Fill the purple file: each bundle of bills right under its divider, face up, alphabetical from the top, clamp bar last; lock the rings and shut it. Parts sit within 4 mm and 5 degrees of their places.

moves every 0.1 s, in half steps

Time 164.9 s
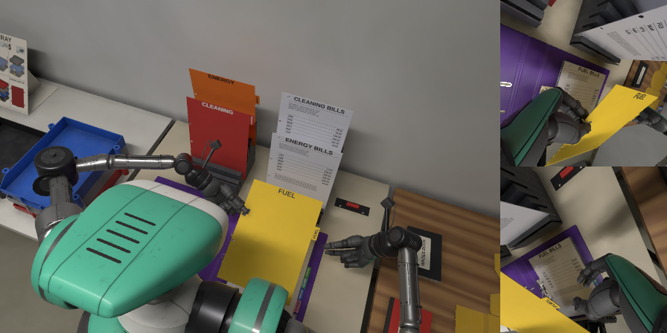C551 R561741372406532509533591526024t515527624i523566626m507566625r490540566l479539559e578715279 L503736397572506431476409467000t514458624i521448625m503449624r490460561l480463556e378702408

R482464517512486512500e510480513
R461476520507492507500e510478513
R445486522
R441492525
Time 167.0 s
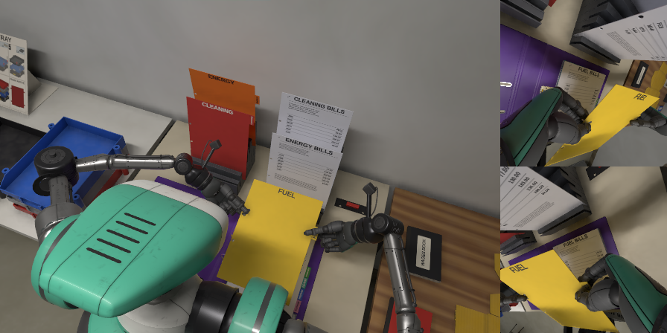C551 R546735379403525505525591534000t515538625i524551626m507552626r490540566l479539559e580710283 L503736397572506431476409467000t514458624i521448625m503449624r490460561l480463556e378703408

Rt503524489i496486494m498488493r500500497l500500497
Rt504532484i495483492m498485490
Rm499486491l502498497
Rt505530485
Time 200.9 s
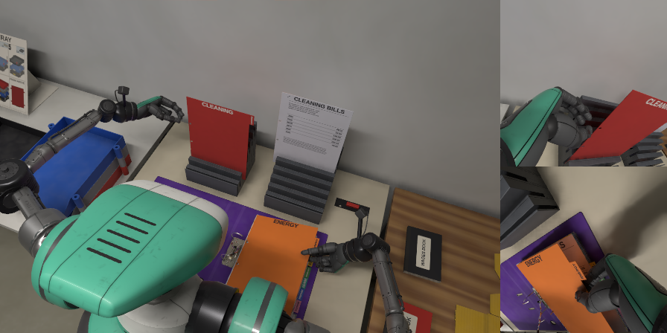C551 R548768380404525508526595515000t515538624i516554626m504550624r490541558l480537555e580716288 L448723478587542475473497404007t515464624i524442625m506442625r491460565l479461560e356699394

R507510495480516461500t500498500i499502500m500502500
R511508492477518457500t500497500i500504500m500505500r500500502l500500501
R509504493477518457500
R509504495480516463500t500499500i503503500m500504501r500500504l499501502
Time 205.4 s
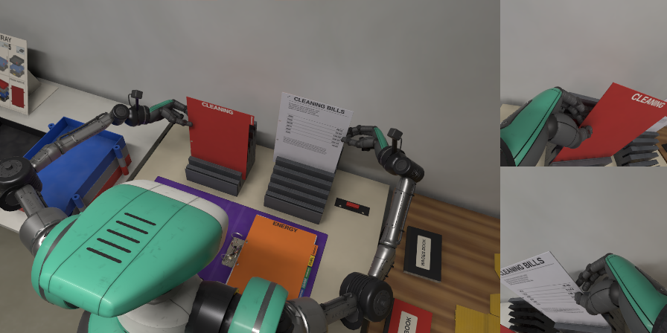C551 R575705443419541542547502588007t515536624i523558626m506558625r490540566l479539559e573722330 L458723474587543475473497404007t515464624i524442625m506442625r491460565l479461560e358698395

R488500504
hold
hold
hold
R500500500
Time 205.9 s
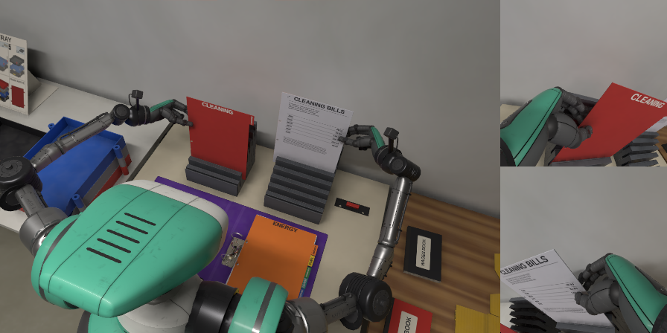C551 R574705444419541542547502588007t515536624i523558626m506558625r490540566l479539559e573723330 L458722474587542475473497404007t515464624i524442625m506442625r491460565l479461560e358698395

hold
hold
R500500500
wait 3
R498500498t500504500i500494500m500495500 L499500496t500496500i500504500m500504500
R497500496 L499500494
R499498494i500494500m500495500 Li500504500
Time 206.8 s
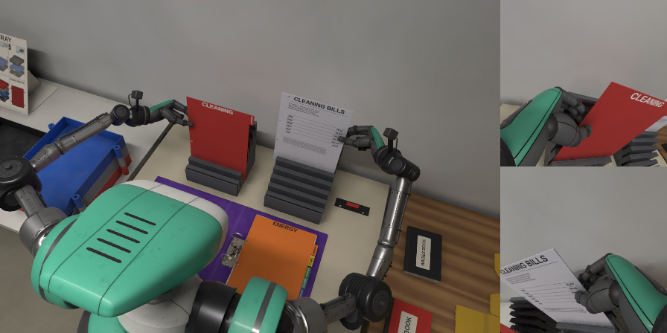C551 R573706444419541542547502588001t515538624i524555626m506555626r490540566l479539559e573723330 L458723473587542475473497404001t515461624i524445625m506445625r491460565l479461560e358698395

R499498496t500504500i500496499m500496499 L498498498t500496500i500505500m500504500
Rt500506498i499496498m500497498 Lt500499500
Rt502518493i498491496m499492495r500500498l500500498 Lt501496498i499502499m500501499
Rt504528486i496486494m499487493r500500497l501500497 Lt502483493i498507496m499506496r499500498l500500498
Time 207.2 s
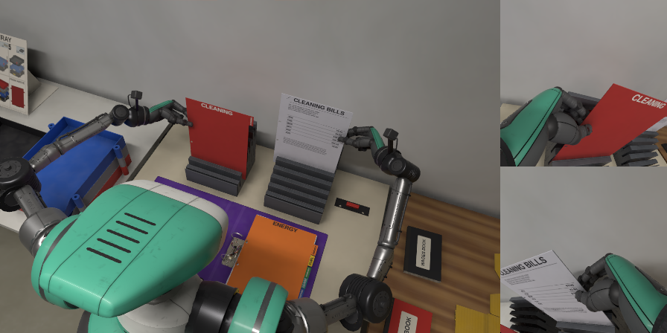C551 R573706443419541542547502588000t515540624i524552625m506553625r490540565l478539559e573723330 L458722473587542475473497404000t515461625i524448626m506447625r491460565l479461560e357698395

Rt504529485i496485493m499486492 Lt504472486i497511494m499510493r500500497
Rt504529485i496484493r500500497l501501498 Lt504470485i497514493m499512493l501500497
Rm498485492r500500497l501501498 Lt504472486m499512493r500500497
R500498498l500500498 Lr500500497l501499497
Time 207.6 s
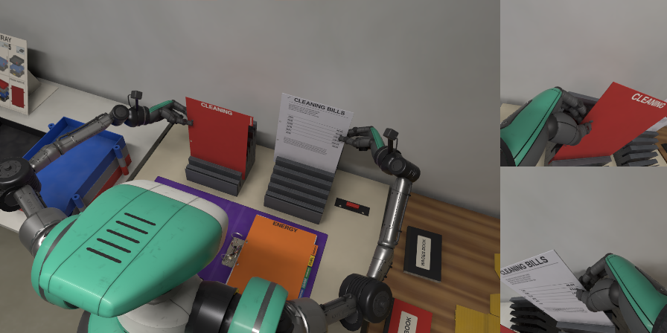C551 R573705443419541542547502588000t514542623i522552625m505552625r490540562l479540556e573723330 L458723473587542475473497404000t516458623i527449625m507448624r490460562l479461557e357698395

Rr500500497l500500498
Lr500500497l500500498
Rr500501497l500501498 Lm499511494l500500498
Li493513494r500499497l500500498
hold
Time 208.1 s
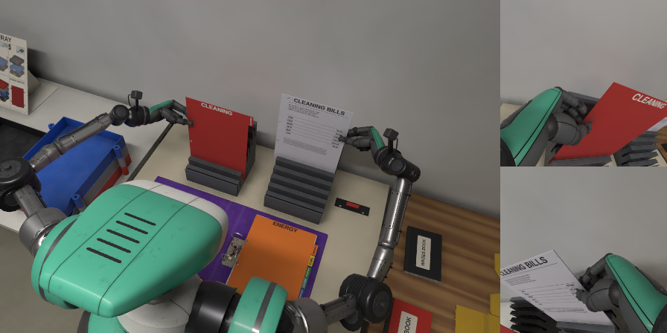C551 R573705443419541542547502588000t514541623i522552625m505552625r490541558l478541552e573723330 L458723473587543475474496404000t516458623i526449625m506448624r491460558l479460553e357698395

Rr500501498l500501498 Ll502502502
hold
hold
Rr499502499 Ll501501502
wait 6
Rl501498503
hold
hold
Rl502498502
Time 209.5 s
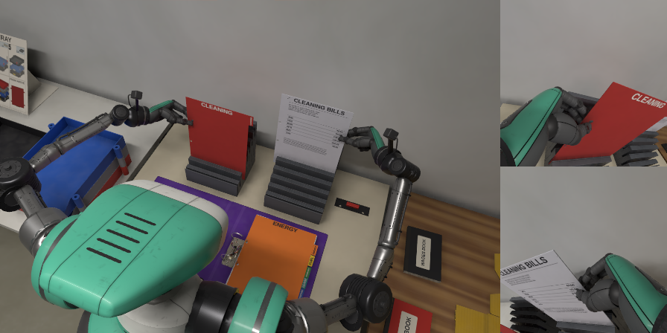C551 R573705443419541542547502588000t514541623i522552625m505552625r489543556l479539554e573723330 L458722473587543475473497404000t516458623i526448625m506448624r491459557l480463556e358698395

Rl502498502
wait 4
R500496500 L500496498
R502492498 L500492498
R509482495502500502500 L492482503499500496500
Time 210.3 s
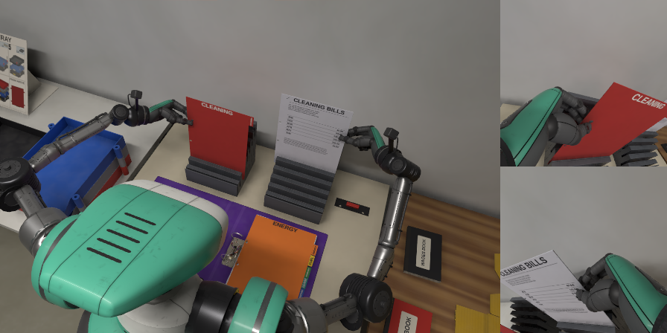C551 R573705443419541542547502588000t514541623i522552625m505552625r489543556l480538555e573723330 L458722473587542475473497404000t516458623i526448625m506448624r491459557l480463556e357698395

R519470493505500505500 L483470509499500492500
R523458492505500509500 L479458509499500490500
R519450493503500510500 L481452509499500490500
R515442494503502510500 L487446506497498492500e498484498
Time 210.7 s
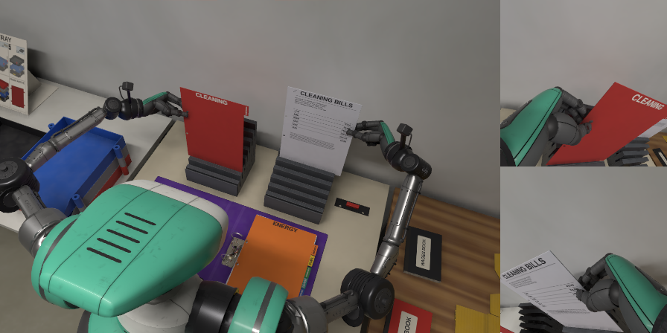C551 R578696442417535543547501588000t514541623i522552626m505552625r489543556l480538555e573720331 L454713475589537474474497404000t516458623i526448625m506448624r491459557l480463556e357698394

R510438497503502508500 L491440505497498492500e498482498
R508436499503500508500 L495436505497500492500e500482500
R506438501503500508500 L497440505497500492500
R505434503503500508500 L501434506497500492500
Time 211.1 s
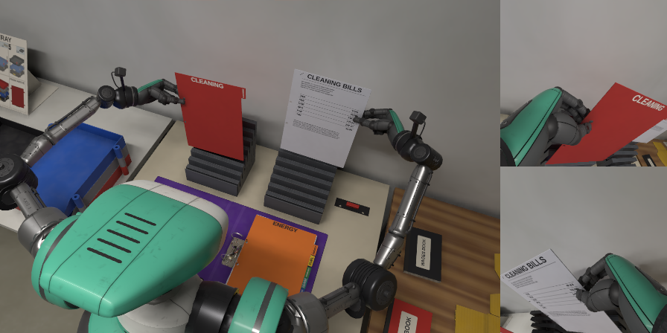C551 R579683442416530544547502588000t514541624i522552626m505552625r489543556l480538555e574714334 L453701476591532474474496403000t516458623i526448625m506448624r491459557l480463556e357694394

R500438500501502508500 L500438502495500493500
R491458481497502509500 L498454486491500497500
R480488461491500507500 L495480464486500502500
R466518438487500506500 L493510440479500509500
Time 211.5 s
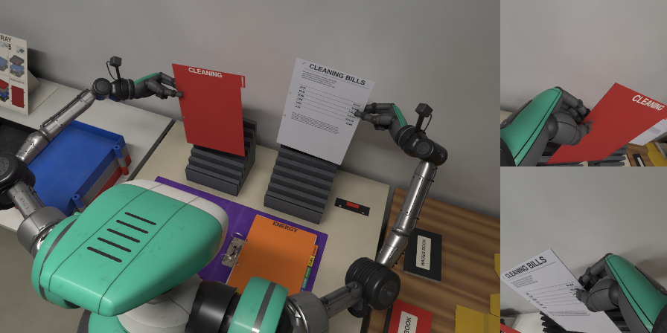C551 R577677437414528544547508588000t514541624i522552626m505552625r489543556l480538555e575712334 L453693472592529472474489404000t516458623i526448625m506448624r491459557l480463556e356692393

R456538424485500506500 L491530427475502512500
R451550414481498507500e522536404 L488544421472504514500
R450554412479496507500 L489548425468506515500
R453556418475496508500 L492550430464508516500
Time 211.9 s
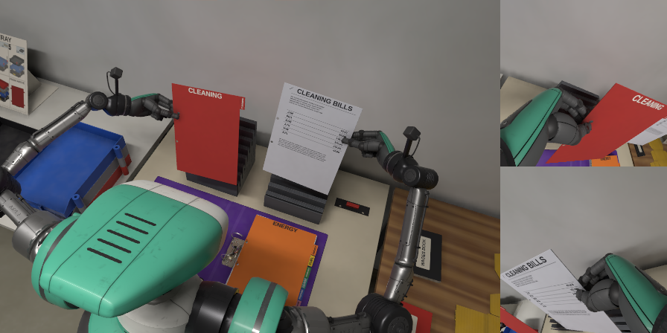C551 R567687420413529540547521586000t514541624i522552626m505552625r489543556l480538555e579719316 L451702456588531464474467409000t516458623i526448625m506448624r491459557l480463556e350692386

R461560427471494508500 L494550436462512516500
R473564441465492511500 L495554438458514516500
R483570452462490514500 L496560436454514517500
R489578457456490517500 L496566432452514519500
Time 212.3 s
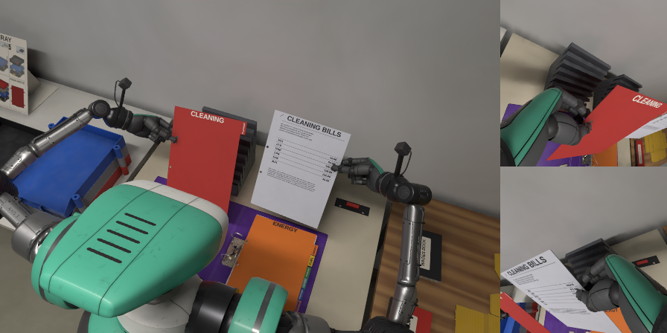C551 R562701408409530528540545580000t515541624i522552626m505551625r489543556l480538555e580720303 L449714442581527447473438426000t515458623i526448625m506448624r491459557l480463556e348693384

R491584457452490519500 L495568428452516519500
R493590455448490520500 L495570428450514518500
R491594455449490522500 L495570428452512517500e503502506
R489596455449490522500 L494566432458510516500
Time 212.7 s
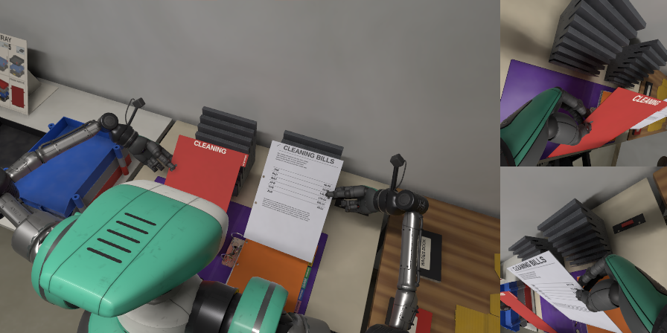C551 R560719399404524512526576560000t515541624i522552626m505551625r489543556l480538555e580720300 L448728427572517433477415454000t515458623i525449625m506448624r491459557l480463556e349695385

R489596453448490520500 L495554440464508514500
R489596451450490520500 L495542456473506510500
R489598451450492520500 L498528470483504507500
R488602449448494520500 L498514484490504503500
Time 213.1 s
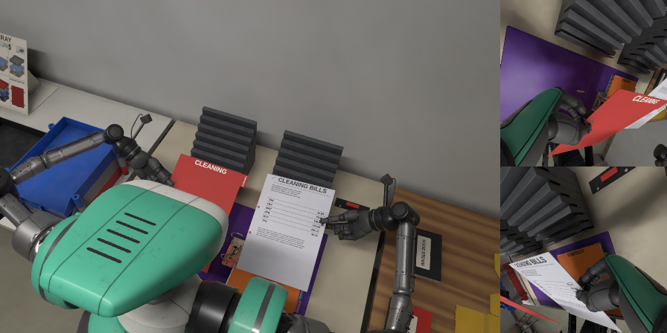C551 R557739389401512500512595530000t515541624i522552626m505551625r489543556l480538555e579723299 L447735419569509428481407470000t515458623i525449625m506448624r491459557l480463556e349696385

R488600449450496520500 L499504494496502503500
R489590451454498517500
R489576457462498514500
R493556469471498510500
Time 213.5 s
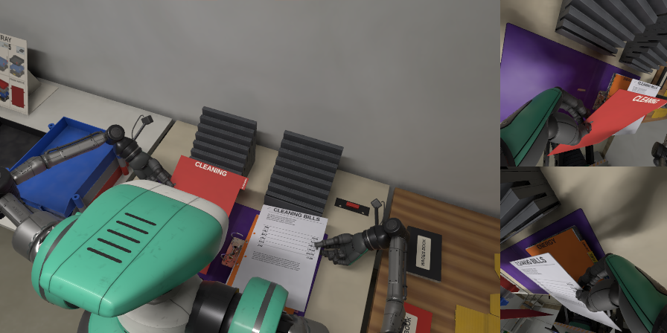C551 R555756379400500496500600501000t515541624i522552626m505551625r489543556l480538555e577727299 L447735418568510428482406470000t515458623i525449625m506448624r491459557l480463556e349696385

R495538479481498507500
R497518490
R499506496
hold
